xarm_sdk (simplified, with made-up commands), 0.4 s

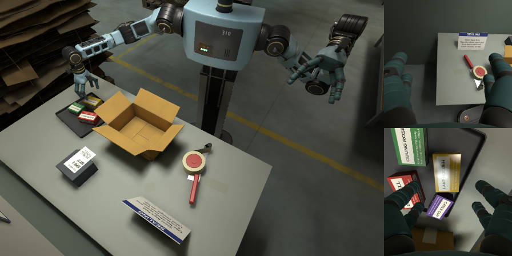R 296 -632 122, 0 1 -100, -100 2 0, 77, tips 19 -47 131, 19 47 131, -19 47 131, -19 -47 131. L 351 358 509, 81 -26 -53, -27 -96 6, 112, tips 19 66 131, 19 -66 131, -19 -66 131, -19 66 131. Base. Camera 930 145 914, -59 -17 -79, -32 95 4
right.set_servo_cartesian([296.1, -632.3, 121.8, -179.9, 0.5, -90.9])
right.set_gripper_position(588)
right.move_thumb(18.6, -46.7, 131.2)
right.move_index(18.6, 46.8, 131.2)
right.move_middle(-18.6, 46.8, 131.2)
right.move_ring(-18.6, -46.8, 130.9)
left.set_servo_cartesian([351.4, 357.5, 508.6, 173.8, -58.1, -10.5])
left.set_gripper_position(850)
left.move_thumb(18.6, 66.1, 131.0)
left.move_index(18.6, -66.2, 131.0)
left.move_middle(-18.6, -66.2, 131.0)
left.move_ring(-18.6, 66.2, 131.0)
base.move(0.0, 0.0, 0.0)

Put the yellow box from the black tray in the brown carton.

right.set_servo_cartesian([296.3, -631.5, 112.3, -179.9, 0.2, -90.9])
right.move_thumb(18.6, -46.9, 131.2)
right.move_index(18.6, 46.6, 131.5)
right.move_middle(-18.6, 46.6, 131.5)
right.move_ring(-18.6, -46.6, 131.5)
left.set_servo_cartesian([351.2, 357.7, 508.5, 173.8, -58.1, -10.5])
base.move(-0.1, -0.2, 0.0)
